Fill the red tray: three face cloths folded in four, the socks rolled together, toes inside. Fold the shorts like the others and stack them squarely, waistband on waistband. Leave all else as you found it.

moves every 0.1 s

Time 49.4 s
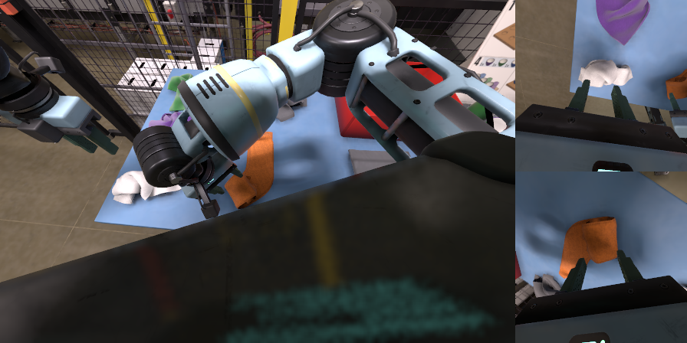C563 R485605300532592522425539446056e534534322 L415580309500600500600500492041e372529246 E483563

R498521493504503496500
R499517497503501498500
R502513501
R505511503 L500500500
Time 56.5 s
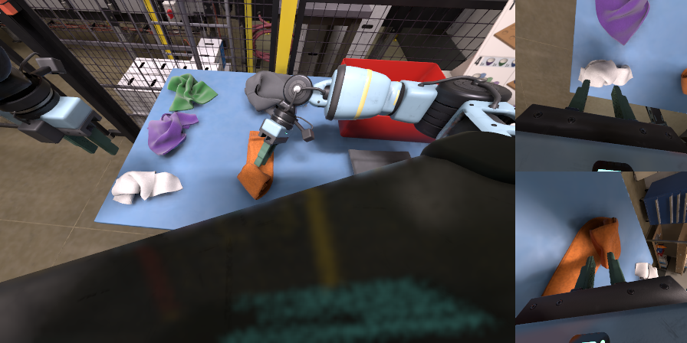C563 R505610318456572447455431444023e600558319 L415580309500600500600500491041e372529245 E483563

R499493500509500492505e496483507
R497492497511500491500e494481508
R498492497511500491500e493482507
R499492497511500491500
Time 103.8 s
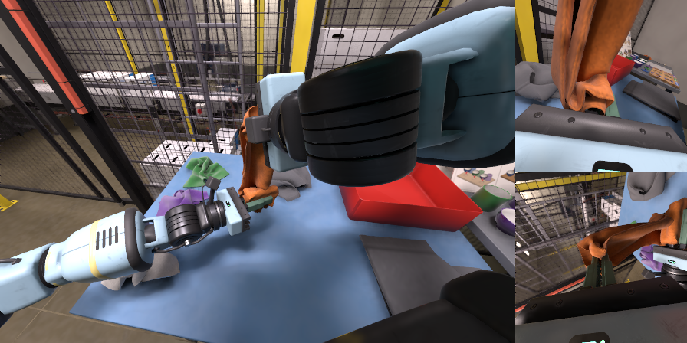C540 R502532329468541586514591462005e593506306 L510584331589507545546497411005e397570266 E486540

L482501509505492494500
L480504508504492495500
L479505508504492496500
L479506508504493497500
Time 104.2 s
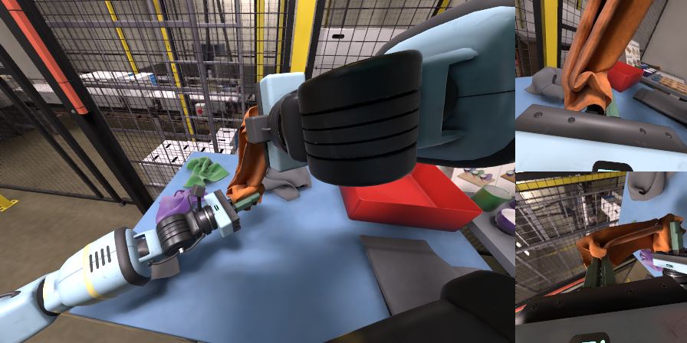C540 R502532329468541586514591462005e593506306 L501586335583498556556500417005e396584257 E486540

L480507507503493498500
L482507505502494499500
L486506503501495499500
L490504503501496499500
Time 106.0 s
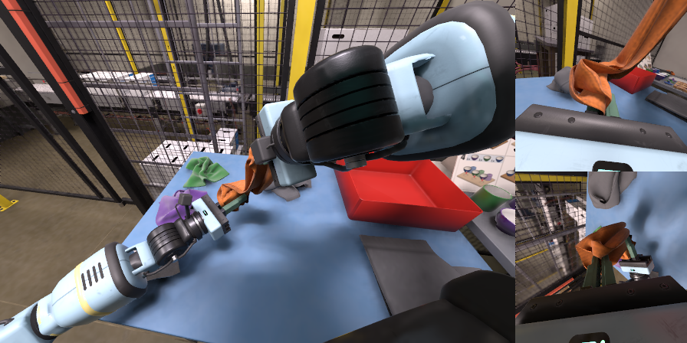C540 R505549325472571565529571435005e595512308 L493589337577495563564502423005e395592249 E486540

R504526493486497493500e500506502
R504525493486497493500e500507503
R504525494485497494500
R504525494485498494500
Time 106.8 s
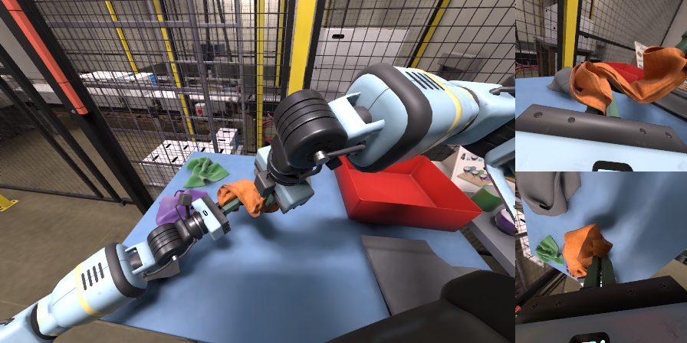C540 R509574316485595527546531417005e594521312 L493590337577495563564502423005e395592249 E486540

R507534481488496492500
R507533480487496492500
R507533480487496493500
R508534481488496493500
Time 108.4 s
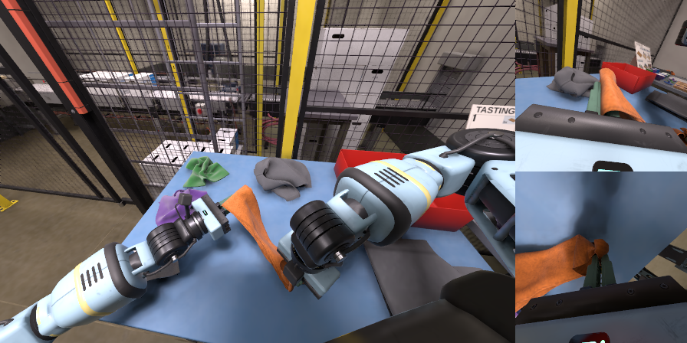C540 R525612291498600502561503421005e598541313 L493589337577495564564502423005e395592248 E486540

R487515520503500502500
R487514520504500503500e493505502
R488513519503500503500
R493508511502500501500
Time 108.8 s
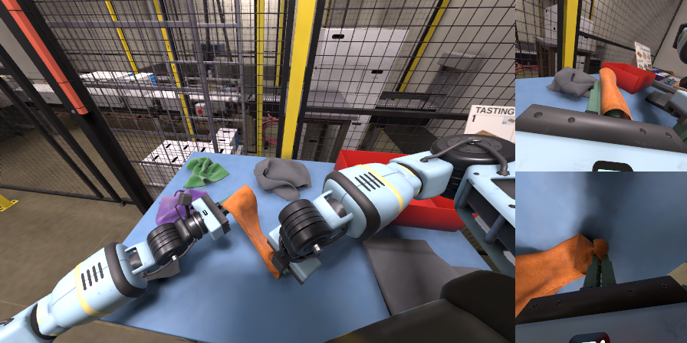C540 R520618299495600506560508421005e596545314 L493589337577495563564502423005e395592249 E486540

R498503503
hold
R500500500
hold
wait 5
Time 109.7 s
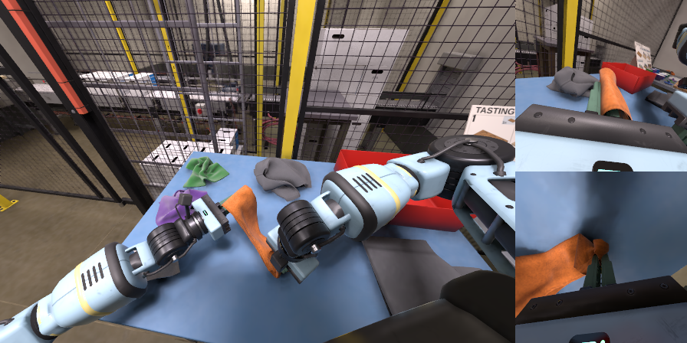C540 R520618299495600507560509421005e595545314 L493589337577495563564502423005e395592249 E486540

R499503503
R497506507
R497507508
R498506507500500501510
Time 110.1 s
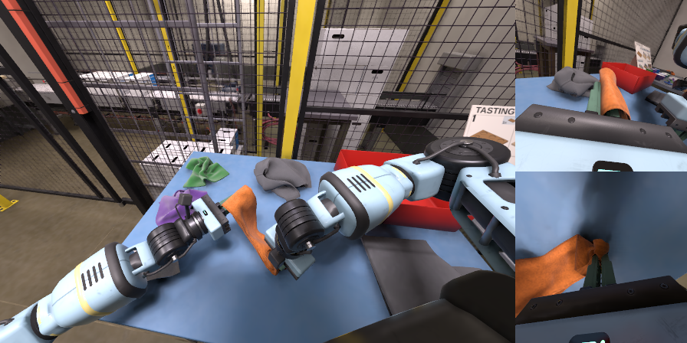C540 R519621302495600507560509421005e594546314 L493589337577495564564502423005e395592248 E486540

R500503503
R502500498500500500518
R502499496
R503497497500500500503
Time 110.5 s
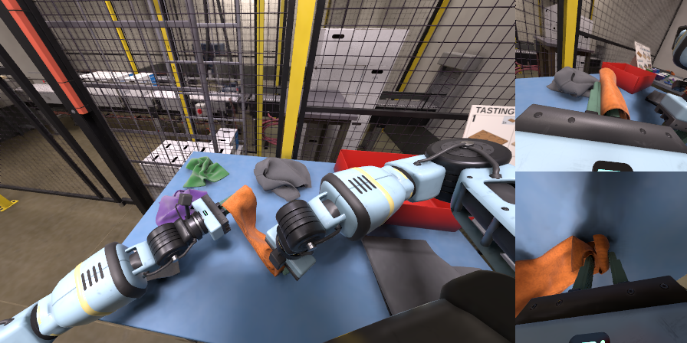C540 R519621301495600507560509421031e595547314 L493589337577495563564502423005e395592249 E486540

R505489497
R506481497500500500503
R506478496
R506478498500500500507
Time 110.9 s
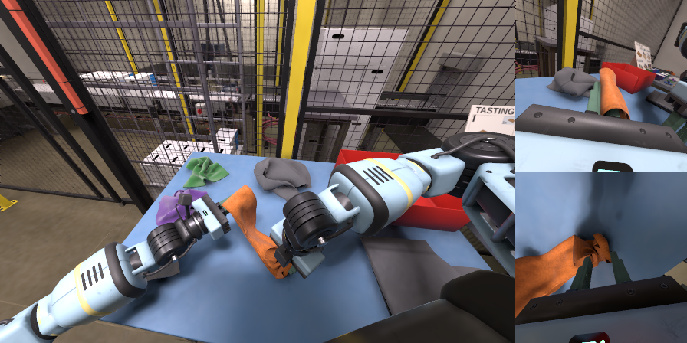C540 R522613300494600507560509421040e598543313 L493589337577495563564502423005e395592249 E486540

R507479509498501501500e514485494
R509480520495502502506
R511480525494502503500
R511481525494502503507
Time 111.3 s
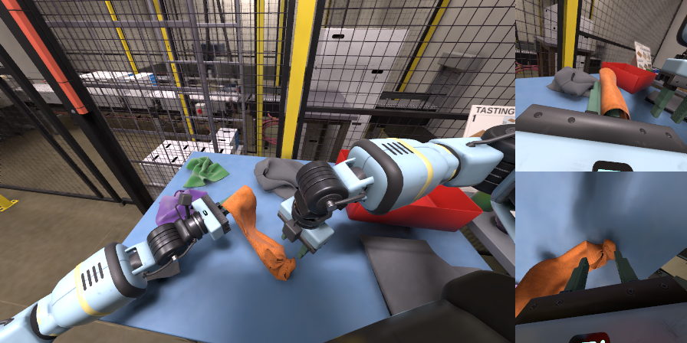C540 R526604308491600500558506419053e606538309 L493589337577495563564502423005e395592248 E486540

R510481524495503503500
R510481524495503503506
R510480525494502503500
R510481524495502503500
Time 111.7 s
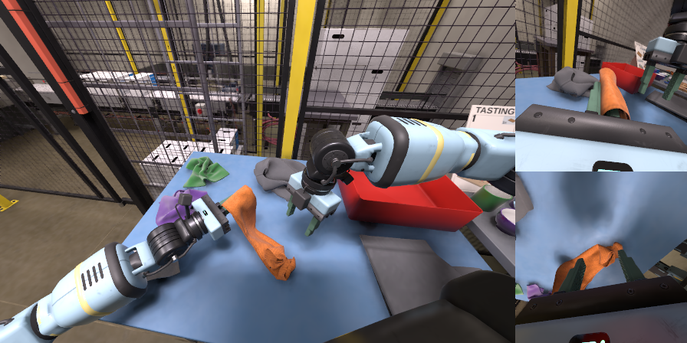C540 R530595319486599492554501416060e612536305 L493589337577495563564502423005e395592249 E486540

R506489514497502502500
R502497504
hold
hold
hold
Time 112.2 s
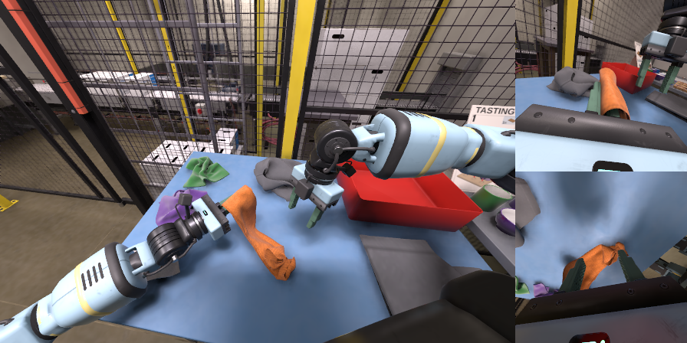C540 R532593322485598491553500415060e614535304 L493589337577495563564502423005e395592249 E486540

hold
R499501499
hold
hold
hold
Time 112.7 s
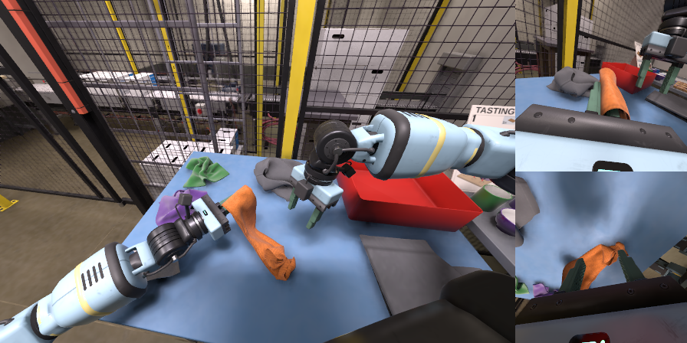C540 R531593321485598491553500415060e613536305 L493589337577495563564502423005e395592249 E486540

L500500500489501491500
L500500500477501482500
L500500500474501479500
L500500500474502478500
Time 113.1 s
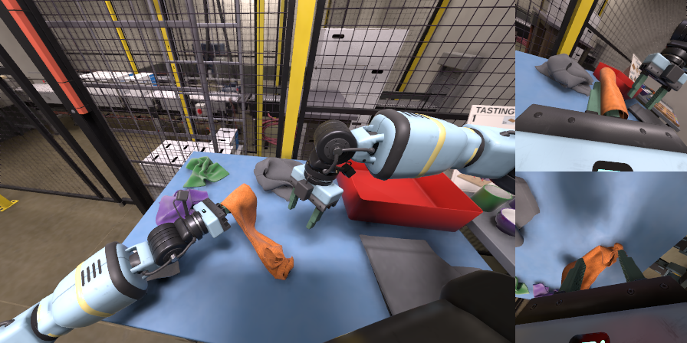C540 R531593321485598491553500415060e613536305 L493589337577495564557461428005e396593248 E486540

L500500500474502478500
L500500500474502478500
L501500499474502478500
L500500500474502479500
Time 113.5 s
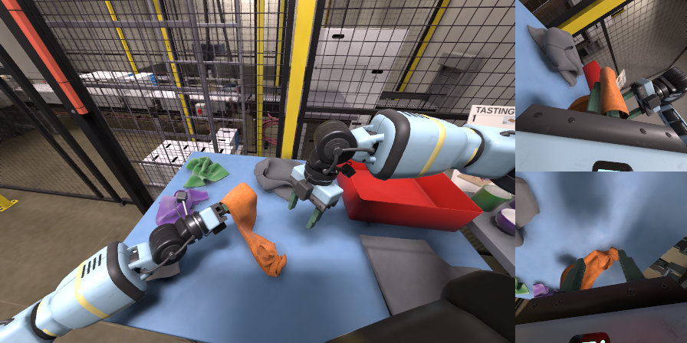C540 R531593321485598491553500415060e613536305 L493589337577495564535420451005e395592249 E486540

L500500500473502479500
L500500500474502479500
L501500499474502478500
L500500500474501478500
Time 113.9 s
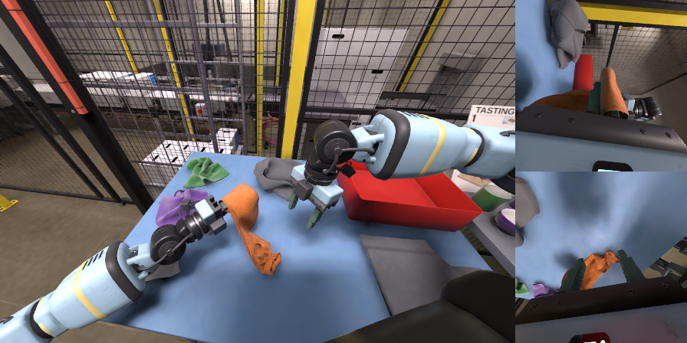C540 R531593321485598491553500415060e613536305 L493590337577495563504401487005e395591249 E486540

L500500500474501479500
L500500500474502479500e507513493
L500499500474502478500e513520489
L500500500474502478500e518525485
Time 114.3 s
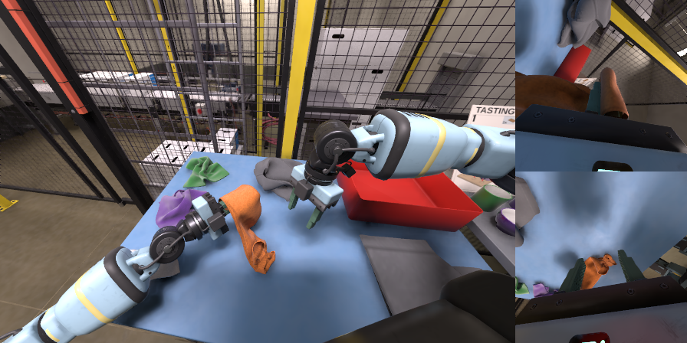C540 R531593321485598491553500415060e614536305 L493589337577494563471408527005e399598246 E486540

L500500500474502479500e515519489
L500500500474502479500
L500500500473501479500
L499500500473501478500e506506496
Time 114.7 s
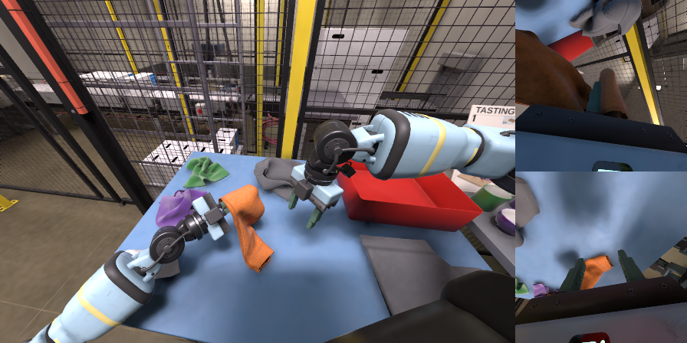C540 R531593321485598491553500415060e614536305 L493589337577495564447439559005e403603243 E486540

L499500500474502478500
L500501500474502478500
L500500500473502479500
L500500500473502479500
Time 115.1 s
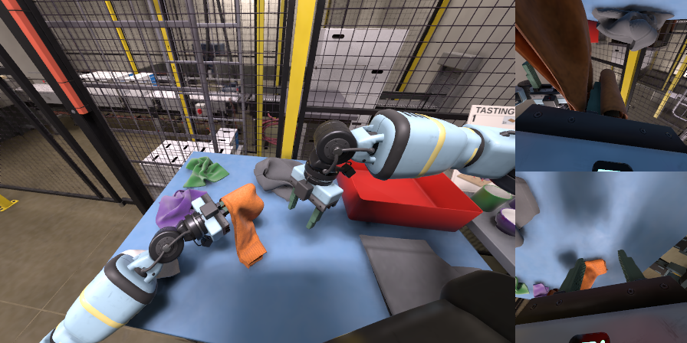C540 R531593321485598491553500415060e613536305 L493589337577495563437488576005e406605241 E486540

L500499500474501479500
L500500500474501478500
L500500500473502478500
L500500500473502478500
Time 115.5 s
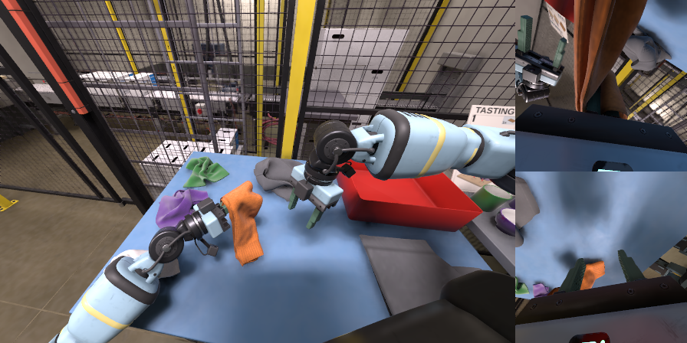C540 R531593321485598491553500415060e613536305 L493589337577495563443539572005e408608240 E486540

L500500500474502479500
L500501500474502479500
L500500500473502478500
L500500500473501478500
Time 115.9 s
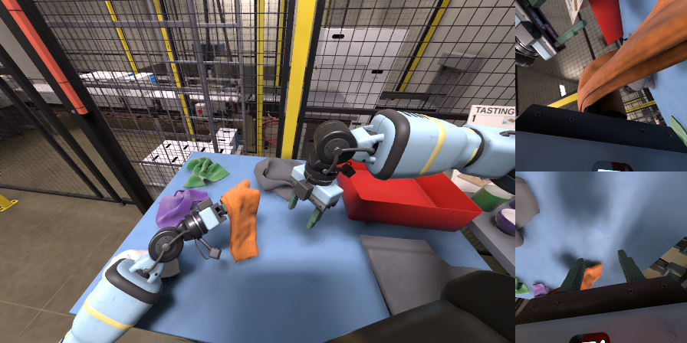C540 R531593321485598491553500415060e613536305 L493589337577495563465580549005e411610238 E486540

L500500500473501478500
L500500500474502478500
L500500500474502479500
L500500500473502479500
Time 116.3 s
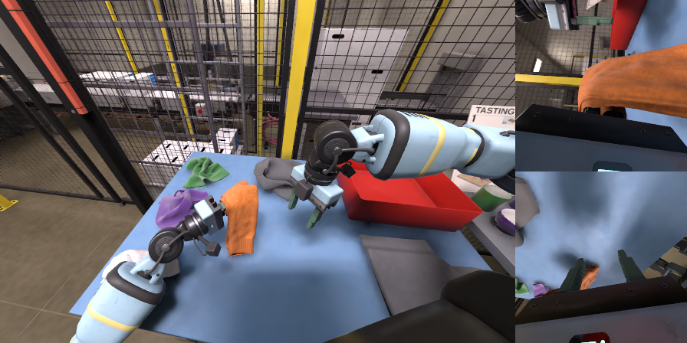C540 R531593321485598491553500415060e613536305 L493590337577495564496599513005e415612237 E486540

L500500500473502478500
L500500500474502478500
L500500500474502479500
L500500500475502480500
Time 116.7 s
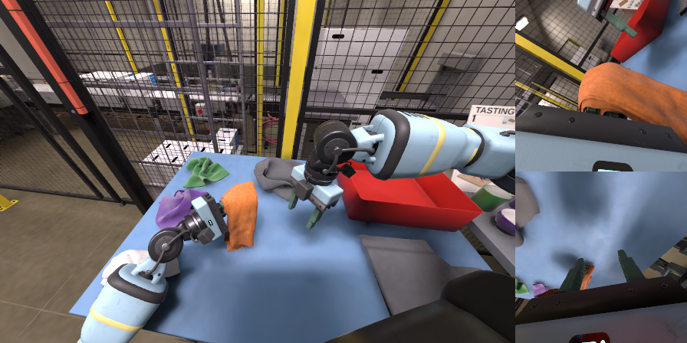C540 R531593321485598491553500415060e613536305 L493589337577495563528592474005e418614236 E486540

L500500500484501487500
hold
hold
hold
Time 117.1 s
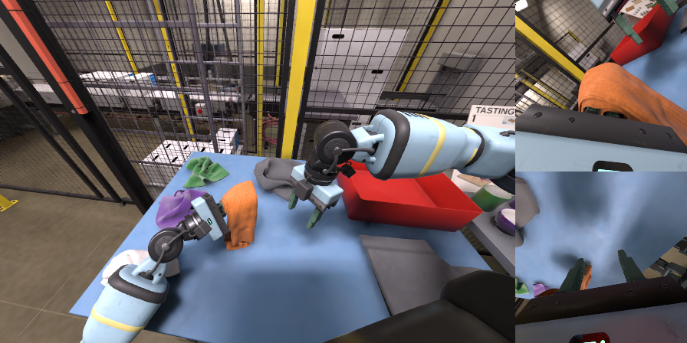C540 R531593321485598491553500415060e613536305 L493590337577495563534587465005e419615235 E486540

hold
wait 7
L501500500
L503498500499501500500
L506495499498502500500
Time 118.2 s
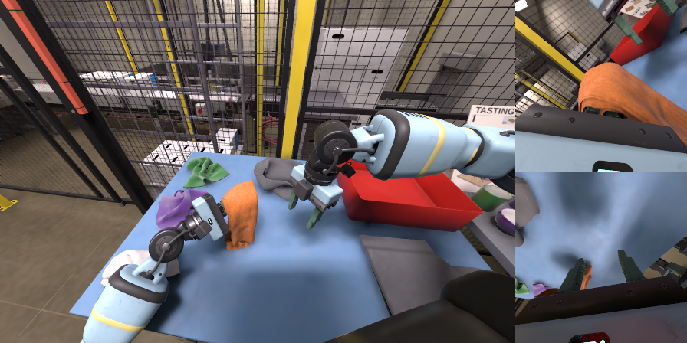C540 R531593321485598491553500415060e614536305 L493589337578495563534587465005e420615236 E486540

L510492498498503500500e493493510
L514490496497504500500e487488515
L516490495496506500500e484484518
L517490494495507500500e482480521
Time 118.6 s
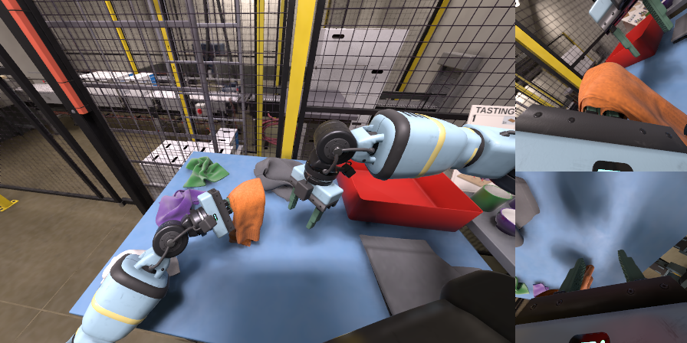C540 R531593321485598491553500415060e613536305 L499585335581498558532586459005e415610242 E486540

L517491494495506501500e480476522
L516493493495506501500e479473523
L514496492494507501500e478470523
L511500492493506501500e479467522
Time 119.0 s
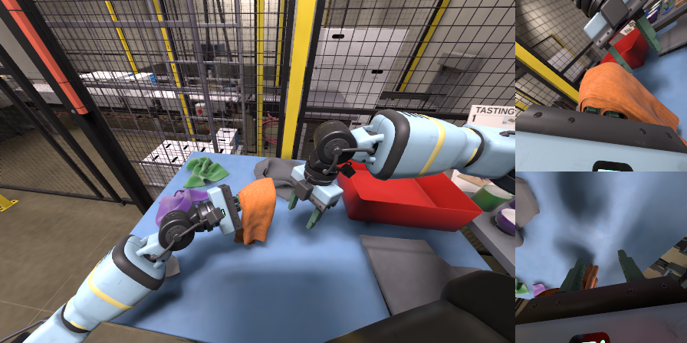C540 R531593321485598491553500415060e613536305 L506582332586503550527582450005e406599251 E486540

R500499500 L507502494493505502500e480465520
L503504495494504502500e481464518
L499507497494502502500e482464515
L494509499493500502500e484465512
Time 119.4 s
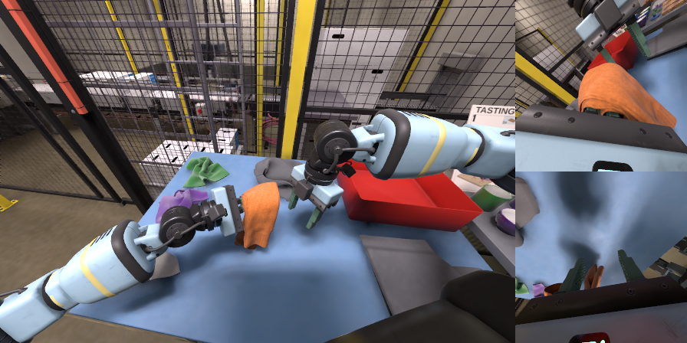C540 R531593321485598491553500415060e613535305 L508584330589509545522577441005e398583259 E486540

L490509501493499502500e485467509
L484510504493498502500e486470505
L479511506493496502500e486473501
L475511508494495501500e486476498
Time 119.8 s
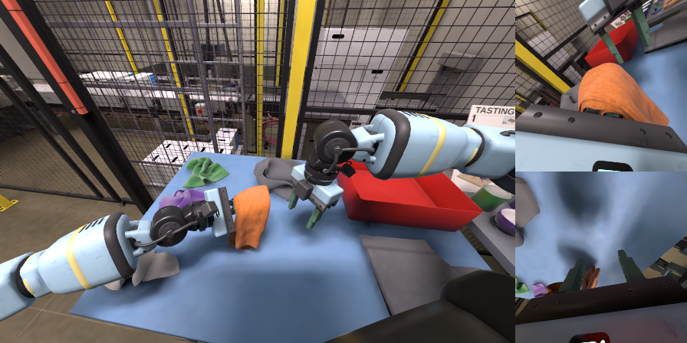C540 R531593321485598491553500415060e613536305 L501589332587516547523571434005e391570261 E486540

L474510508494494501500e487480497
L476507508495494501500e489484497
L484503505497496501500e493489498
L493502503e497495499
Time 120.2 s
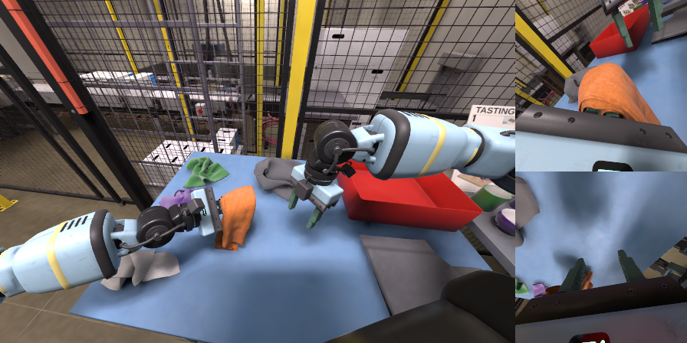C540 R531593321485598491553500415060e614536305 L491592335583521552527567431005e387563260 E486540

Le499498500
hold
hold
hold
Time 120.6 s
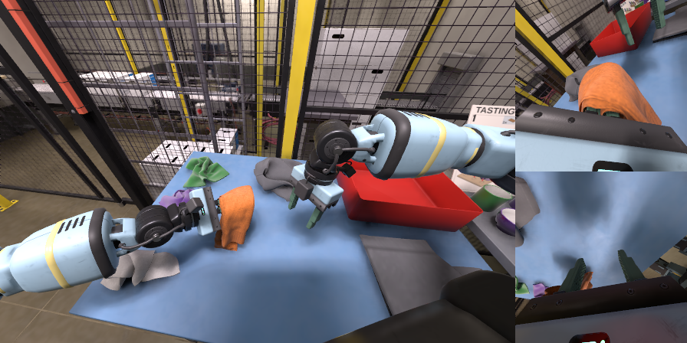C540 R531593321485598491553500415060e614535305 L491592335582521553527567431005e387563260 E486540

Le500488504
hold
hold
hold
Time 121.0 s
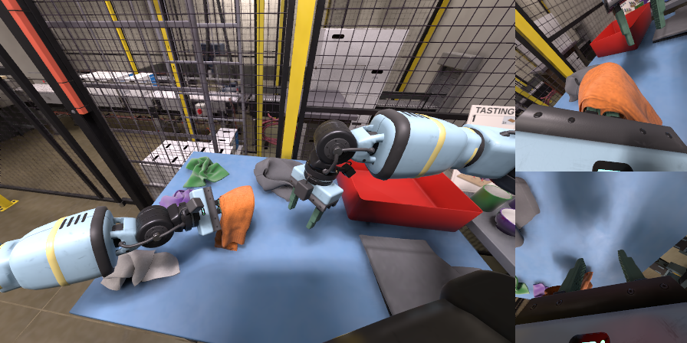C540 R531593321485598491553500415060e613536305 L491592335582521553527567431005e387560261 E486540

hold
hold
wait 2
L500500500490497493500e499514495
L500500500480495487500
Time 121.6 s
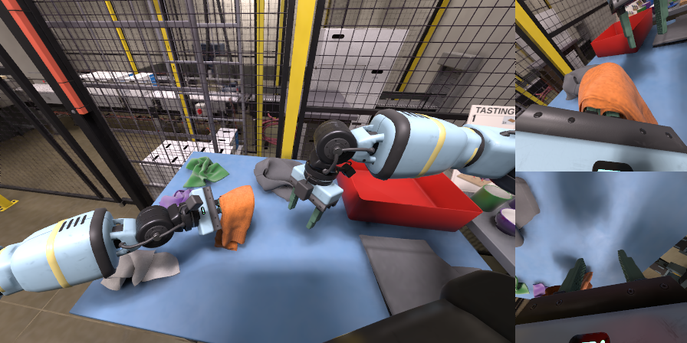C540 R531593321485598491553500415060e613536305 L491592335582521553533557425005e387562260 E486540

L499500499477495486500e500508497
L500499499478495486500
L501499500478495486500
L501500500477494486500
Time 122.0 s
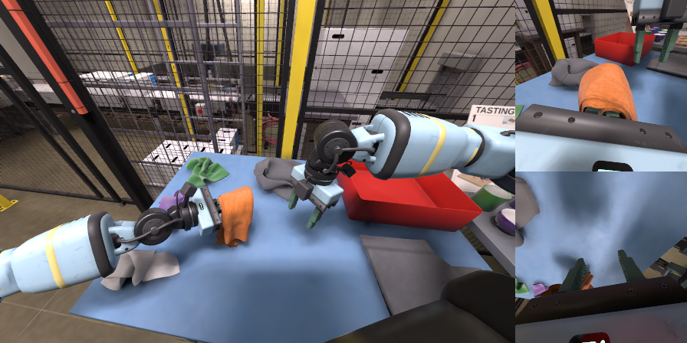C540 R531593321485598491553500415060e613535305 L491592335583521552549520415005e387564260 E486540

L500500500477494486500
L500499500478494486500
L500501500478495486500
L500500500477495486500
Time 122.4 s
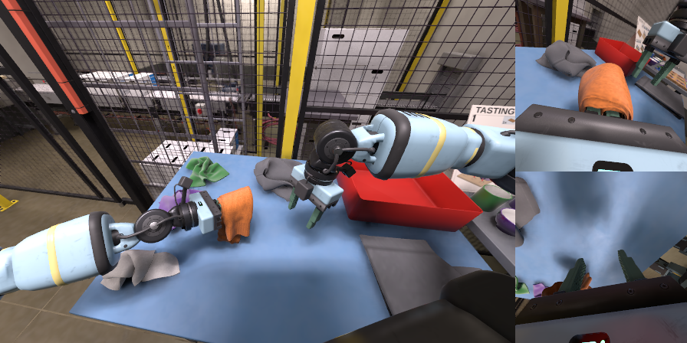C540 R531593321485598491553500415060e614535305 L491592335583521552556480420005e387563260 E486540

L500500500477494485500
L500499500478494486500
L500500499478495486500
L500499500478495486500
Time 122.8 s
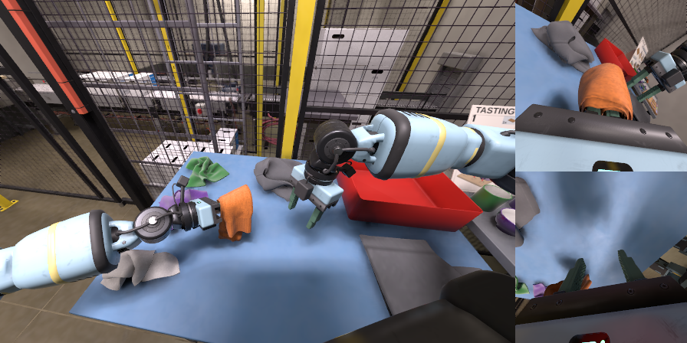C540 R531593321485598491553500415060e613536305 L491592335583521552554443438005e387563260 E486540

L500500500477494486500
L501499500477494486500
L501499500478495486500
L500500500478495486500
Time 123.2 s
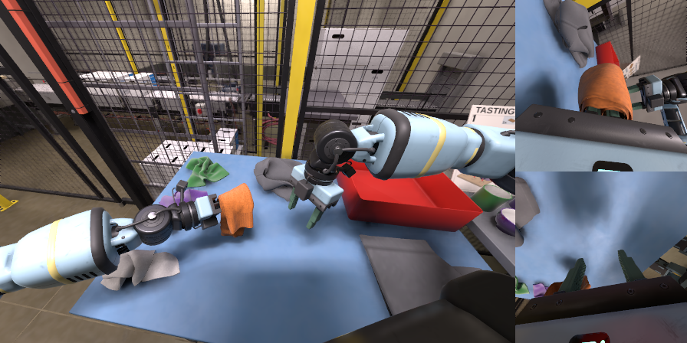C540 R531593321485598491553500415060e613536305 L491592335583521552542415467005e387562260 E486540

L500500500478494485500
L500500500478494485500
L500499500477495486500
L499499500477495486500
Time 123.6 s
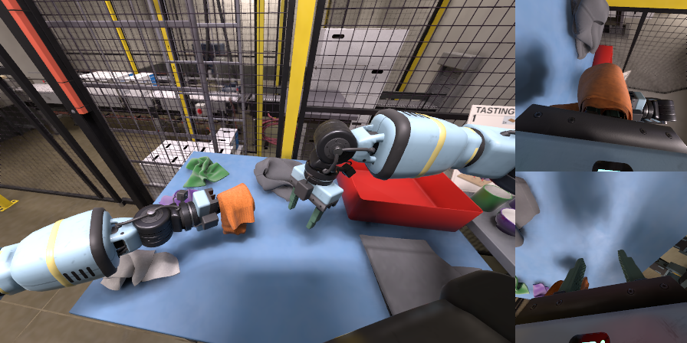C540 R531593321485598491553500415060e613536305 L491592335583520552523403502005e387563260 E486540

L500500500478494486500
L500500500478494486500
L500499500478495486500
L500499500478495486500
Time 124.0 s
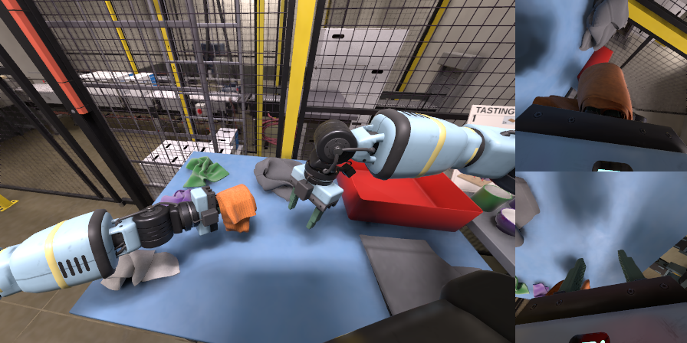C540 R531593321485598491553500415060e613535305 L491592335583520553500407536005e387563260 E486540

L500500501477494486500
L500500501477494486500
L500500500478495486500
L500500500478495485500
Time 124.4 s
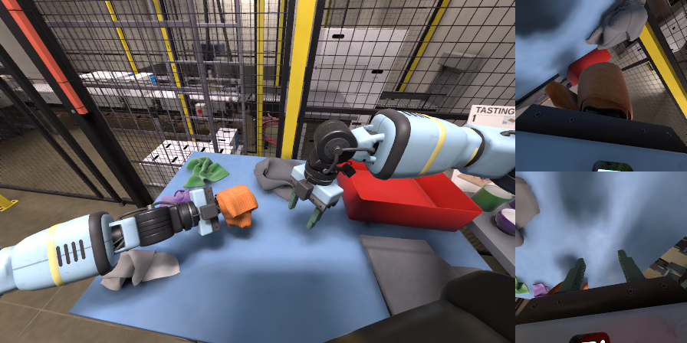C540 R531593321485598491553500415060e613535305 L491592335583521553477427564005e387562260 E486540

L500500500477494485500
L500500500477494486500
L500500500478495486500
L499500501478495486500
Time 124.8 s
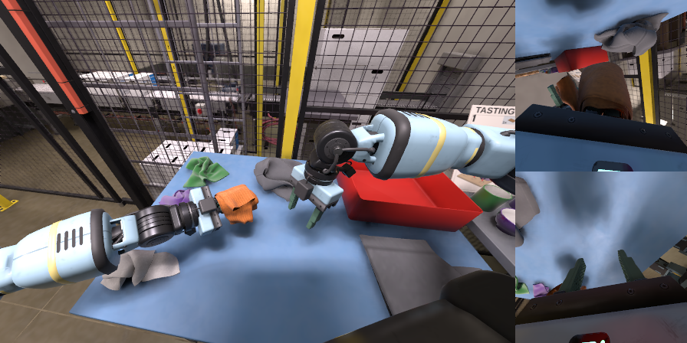C540 R531593321485598491553500415060e613535305 L491592335583520553458460581005e387563260 E486540

L499500501477494486500
L500500500477494486500
L500500500477494486500e499498502
L500499500478495486500e500504498
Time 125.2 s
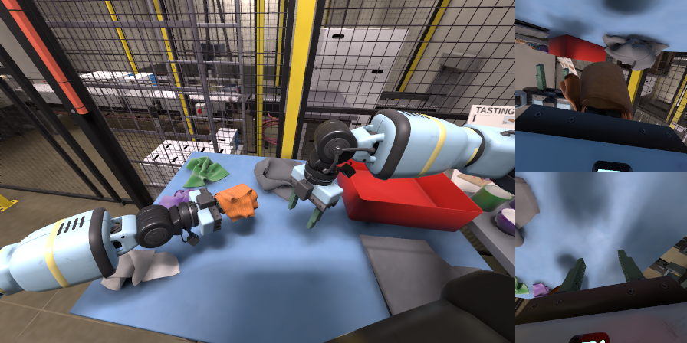C540 R531593321485598491553500415060e614536305 L491592335582521553447498584005e387562260 E486540

L500500500477494485500
L500501500476494485500
L500500501477494485500
L500500501477494486500
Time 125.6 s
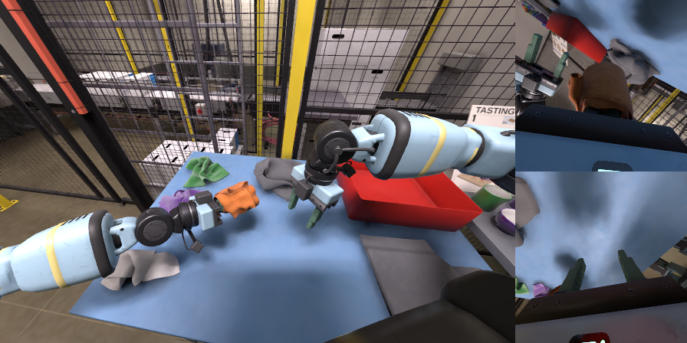C540 R531593321485598491553500415060e613535305 L491592335582521553444540572005e387562260 E486540

L499501500477495486500
L499500500478495486500
L499501500478494486500
L500499500478494486500
